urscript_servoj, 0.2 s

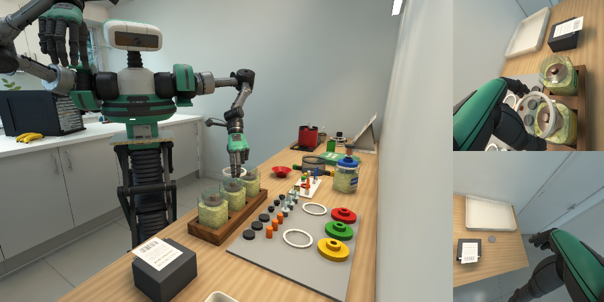R joints 113 35 -75 94 -102 96 -123, 499 -95 547, 0 0 -100, 100 0 0, 96, tips 15 -12 123, 21 106 124, 4 106 125, -13 107 122, -28 104 102. L joints 46 100 -71 131 51 -34 41, 372 330 187, 2 1 -100, -98 21 -2, 85, tips 15 3 124, 24 -97 125, 6 -98 125, -10 -42 56, -22 -42 51. Torso joints 370. Base. Camera 1147 64 491, -92 28 -27, 29 96 -1
servoj([1.9673, 0.6192, -1.3105, 1.6479, -1.7830, 1.6837, -2.1530]) # right
rq_move(0) # right
set_thumb([0.015, -0.012, 0.123]) # right
set_index([0.021, 0.106, 0.124]) # right
set_middle([0.004, 0.106, 0.125]) # right
set_ring([-0.013, 0.107, 0.122]) # right
set_little([-0.028, 0.104, 0.102]) # right
servoj([0.8079, 1.7394, -1.2344, 2.2897, 0.8903, -0.5926, 0.7171]) # left
rq_move(29) # left
set_thumb([0.015, 0.003, 0.124]) # left
set_index([0.024, -0.097, 0.125]) # left
set_middle([0.006, -0.098, 0.125]) # left
set_ring([-0.010, -0.042, 0.056]) # left
set_little([-0.022, -0.042, 0.051]) # left
set_torso([0.370])
set_base([0.000, 0.000, 0.0000])

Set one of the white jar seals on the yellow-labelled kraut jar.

servoj([0.8064, 1.7409, -1.2379, 2.3033, 0.8769, -0.5964, 0.7341]) # left
rq_move(69) # left
set_thumb([0.015, -0.015, 0.125]) # left
set_index([0.023, -0.089, 0.126]) # left
set_middle([0.006, -0.090, 0.125]) # left
set_ring([-0.010, -0.042, 0.057]) # left
set_little([-0.022, -0.042, 0.050]) # left
set_base([0.000, 0.000, -0.0003])
